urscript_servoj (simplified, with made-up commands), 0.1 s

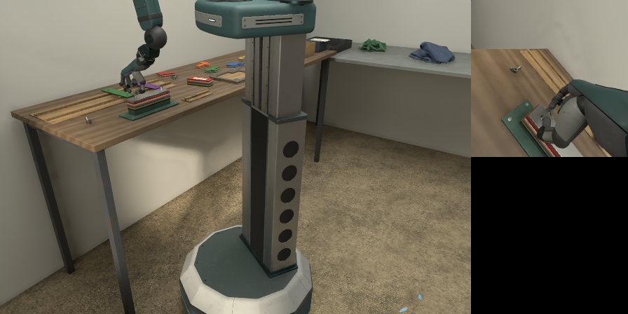R joints 50 61 131 -49 0, 324 -288 931, 0 0 -100, 65 -76 0, 11, tips 17 29 107, 18 64 108, 6 45 64. Torso joints 881. Base. Camera 522 1060 1325, -37 -81 -45, -91 42 -1
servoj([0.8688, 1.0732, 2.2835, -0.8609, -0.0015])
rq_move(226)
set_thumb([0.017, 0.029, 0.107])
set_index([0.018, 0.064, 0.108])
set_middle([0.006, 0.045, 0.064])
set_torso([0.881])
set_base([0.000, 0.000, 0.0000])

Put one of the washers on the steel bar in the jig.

servoj([0.8680, 1.0804, 2.2815, -0.8663, -0.0006])
rq_move(255)
set_thumb([0.017, 0.031, 0.105])
set_index([0.018, 0.059, 0.106])
set_base([0.000, 0.000, -0.0006])
